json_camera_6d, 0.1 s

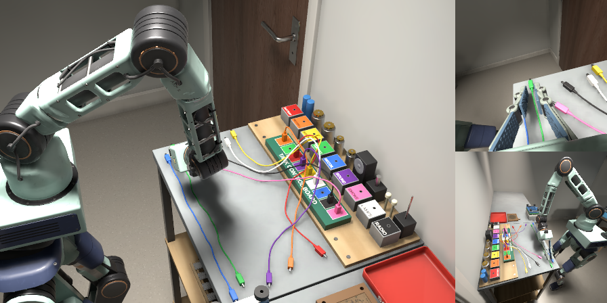R -129 -5 1445, -31 -9 95, 92 -26 28, 17. Base. Camera 1009, 0 -74 -67
{"arm": {"position": [-0.129, -0.005, 1.445], "rotation": [-0.221, -0.962, -0.160, 0.924, -0.259, 0.282], "gripper": 0.017}, "base": [0.000, 0.000, 0.000]}

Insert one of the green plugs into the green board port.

{"arm": {"position": [-0.138, -0.014, 1.466], "rotation": [-0.215, -0.963, -0.160, 0.925, -0.253, 0.282], "gripper": 0.017}, "base": [0.000, 0.000, 0.000]}
